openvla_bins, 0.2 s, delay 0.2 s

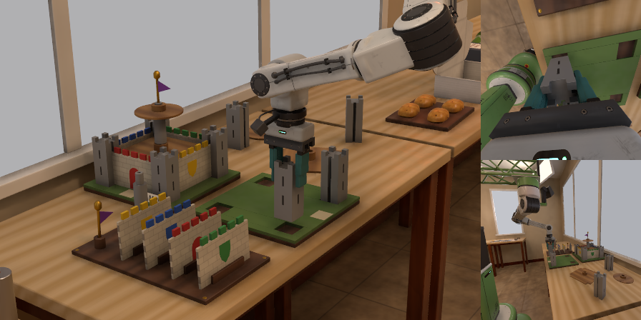R 102 37 1688, 1 94 35, -80 -20 56, 50. Base. Camera 771, -2 -93 -35

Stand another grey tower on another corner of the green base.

128 132 129 128 128 128 109 128 128 128
